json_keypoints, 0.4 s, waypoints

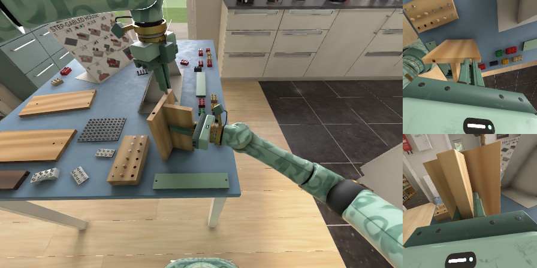R 525 84 123, 25 97 0, 97 -25 0, 15. L 576 104 238, 1 -3 -100, 88 -48 2, 6. Base. Head 0 50. Camera 189 -1 482, 64 0 -77, 0 -100 0
{"right": {"points": [494.9, -32.1, 123.3, 507.9, 88.4, 123.1, 541.4, 79.8, 123.3]}, "left": {"points": [575.4, 107.6, 358.0, 587.5, 97.6, 238.3, 564.6, 110.1, 237.8]}, "base": [0.0, 0.0, 0.000], "head": [-0.001, 0.874]}

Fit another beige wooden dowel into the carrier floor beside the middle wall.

{"right": {"points": [494.5, -31.4, 120.7, 514.4, 87.4, 119.7, 533.8, 82.5, 120.0]}, "left": {"points": [576.3, 108.0, 353.9, 592.5, 95.8, 234.2, 560.8, 113.0, 233.6]}, "base": [0.1, 0.1, 0.000]}
